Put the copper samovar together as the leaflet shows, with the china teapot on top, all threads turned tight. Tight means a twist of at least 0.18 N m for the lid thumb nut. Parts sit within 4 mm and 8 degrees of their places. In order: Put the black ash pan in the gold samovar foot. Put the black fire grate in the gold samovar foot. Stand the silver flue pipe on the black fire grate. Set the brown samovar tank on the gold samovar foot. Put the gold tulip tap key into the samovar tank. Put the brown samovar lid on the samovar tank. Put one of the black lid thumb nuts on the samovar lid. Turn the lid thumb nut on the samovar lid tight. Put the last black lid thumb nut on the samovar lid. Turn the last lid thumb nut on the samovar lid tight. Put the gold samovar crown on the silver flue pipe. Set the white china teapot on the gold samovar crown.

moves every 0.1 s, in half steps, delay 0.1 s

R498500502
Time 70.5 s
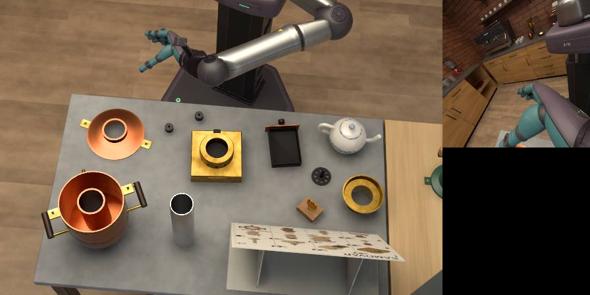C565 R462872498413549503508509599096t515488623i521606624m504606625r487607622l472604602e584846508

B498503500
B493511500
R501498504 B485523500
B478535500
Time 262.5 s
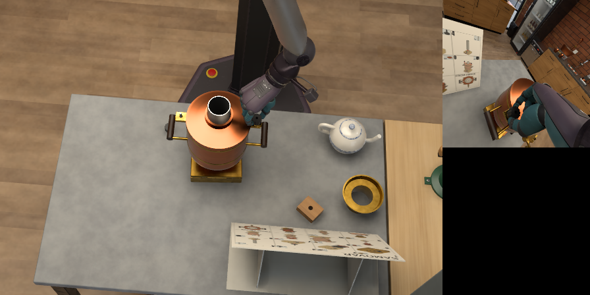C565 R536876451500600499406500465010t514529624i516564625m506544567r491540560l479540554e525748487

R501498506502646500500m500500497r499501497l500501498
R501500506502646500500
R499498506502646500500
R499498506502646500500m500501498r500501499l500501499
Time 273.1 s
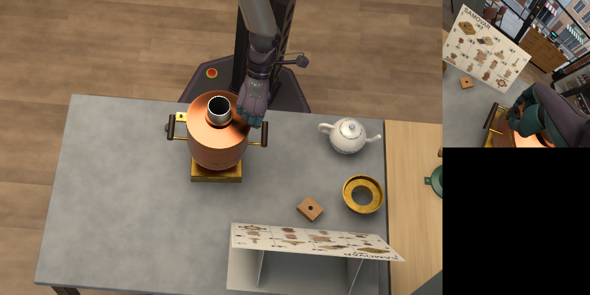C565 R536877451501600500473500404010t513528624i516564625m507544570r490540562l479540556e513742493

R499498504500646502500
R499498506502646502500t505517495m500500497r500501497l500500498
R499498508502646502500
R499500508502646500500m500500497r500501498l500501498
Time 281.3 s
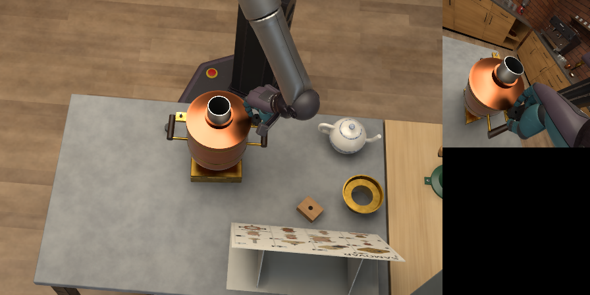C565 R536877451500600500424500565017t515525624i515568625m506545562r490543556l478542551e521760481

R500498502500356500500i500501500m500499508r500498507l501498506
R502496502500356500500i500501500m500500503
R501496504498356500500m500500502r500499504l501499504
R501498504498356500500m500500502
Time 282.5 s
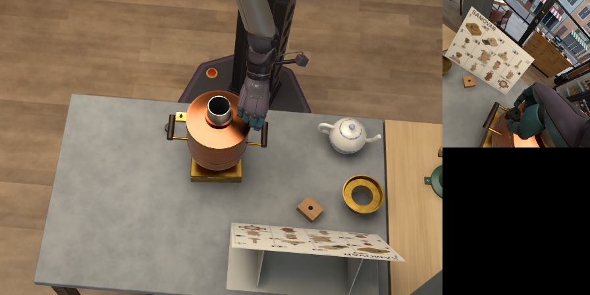C565 R536877451500600501496501400017t515524624i515570625m507543574r490540566l479539560e507743495

hold
hold
hold
hold
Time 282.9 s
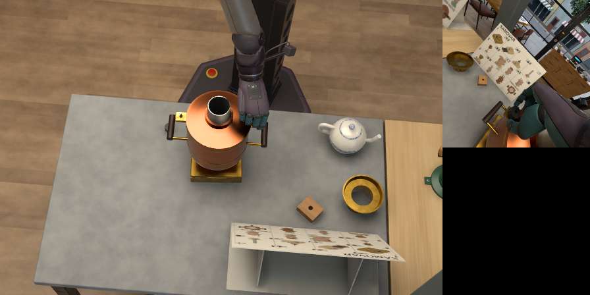C565 R536877451500600500519500402017t515524624i515570625m507543574r490540566l479539560e499744498

Rt500504500i500496500
hold
R500498502500502500500t500504500
R500498502500506500500t500504500i500496500
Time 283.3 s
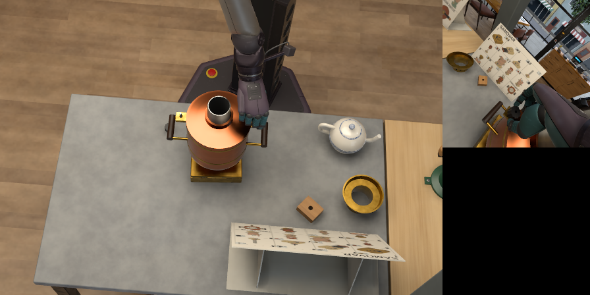C565 R536877451500600500519500402013t515527624i515567625m507543574r490540566l479539560e499744498

R500498502500518500500
R498500502500538500500t499500500i500499500
R500500502500572500500t501506498i501495498m500500499r500500499l500500499e580490468
R498500502500604500500t502512497i502489497m500500497r500500497l500500497
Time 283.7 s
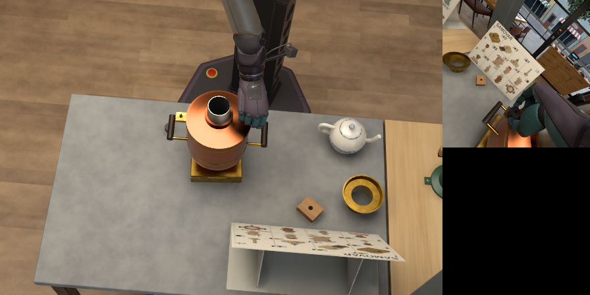C565 R536877451500600501511500401011t515528624i515566626m507543574r490540566l479539560e502744497

R498498502498630502500t503516496i502486496l501500497e623498458
R498498502498642502500m500500497r500500497
R498498502500650502500m500500497r500500497l501501498
R499498504500654502500t503517495m500500497l501500498
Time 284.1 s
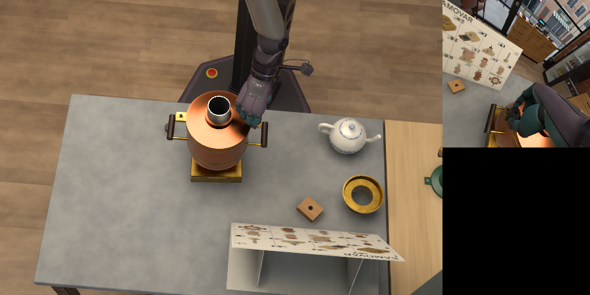C565 R536877451501600500455500411010t514528624i516563625m507543571r490540563l479539557e517743492

R499498506502656502500m500500497r500500497l500500498
R501498506502656502500t504516496m500500497r500500497l500500498
R501500506502656500500
R501500506502656500500m500500497r499501498l500501498
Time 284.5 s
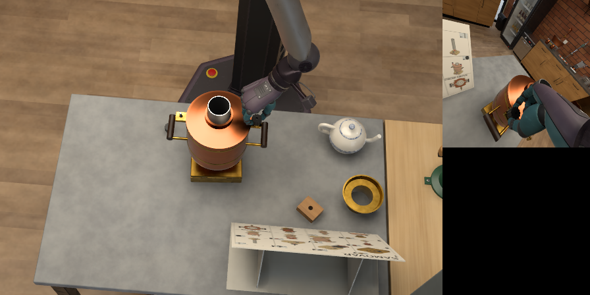C565 R535877451500600499404500470010t514528624i516563625m507543567r491540559l479540554e527748486

R501500506502650500500t504517495l500501498
R501498506502638500500
R501498504502622500500m500501498r500501499l500501499
R501498504502606498500
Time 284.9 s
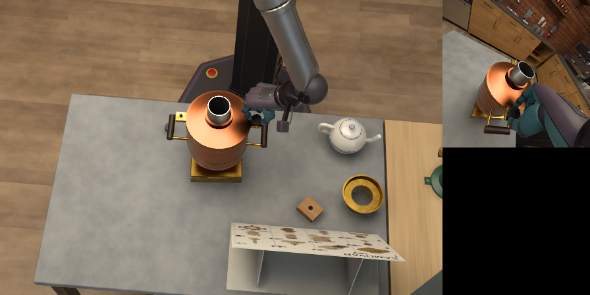C565 R536877451499600499412500547010t515528624i516563625m507543564r490541557l479541552e525756482

R501498504502590498500
R499498504502576498500m500501500r500501499
R498498502500552500500
R498498502500532500500
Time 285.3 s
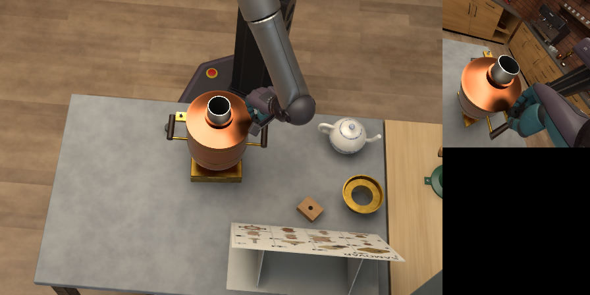C565 R536877451500600500446500584010t515529624i516564625m507544563r490542557l478541551e520762480

hold
hold
hold
hold
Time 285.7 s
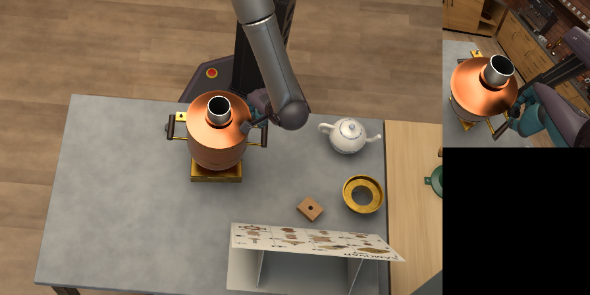C565 R536877451500600500458500591011t515529624i516564625m507545563r490542556l478541551e518763480

R499498504500516500500t504519494i502485495r500501500
R499498504500532500500t505524491i503479492
R499498504500546500500t505525491e462520501
R498498502500552500500t505526491i503478492e440532504
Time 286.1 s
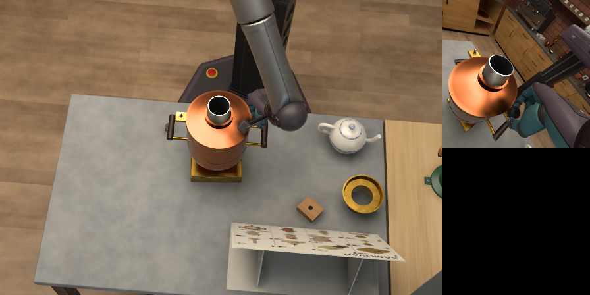C565 R536877451500600500463500593010t515529624i516564625m507545563r490543556l478541551e517763480

R498498502500554500500e424540509
R498498502500556498500e421544512
R499498504500556498500e425540515
R501498504500556500500e428538519
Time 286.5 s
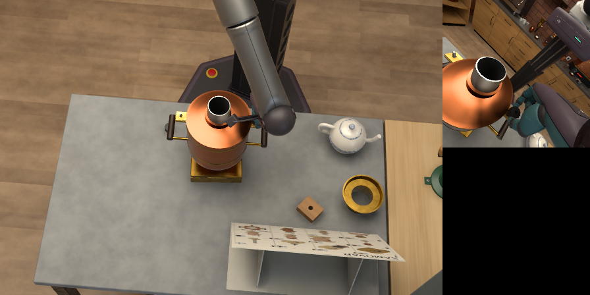C565 R536877451499600500490500599010t515530624i515564625m507545563r490543556l478541551e508768481

R501498504500556500500e432536520
R501498504500556500500e433534524
R500498502500556498500e435532526
R500498502500554498500e436536528
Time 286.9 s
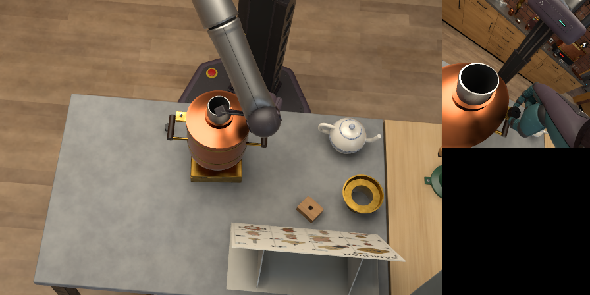C565 R536877451499600500519500598010t513530624i515564625m507545563r490543556l478541551e497774484

R500498502500540498500
Rt509526491
hold
hold
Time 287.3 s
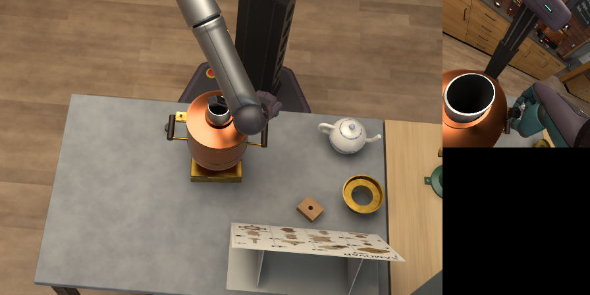C565 R536877451500600501541499591010t511530624i515564625m507545563r490543556l478541551e489778487

Rt511526491
R502498502498502500500
hold
hold
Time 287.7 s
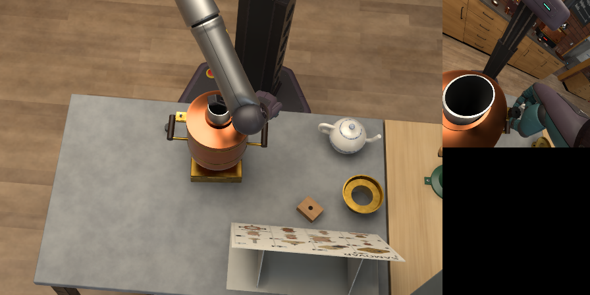C565 R536877451500600501542499591010t512529624i515564625m507545563r490543556l478541551e489778487

hold
R500498502t509520494i503483495
Rt503507499i501494499
Rt500499500i500501500
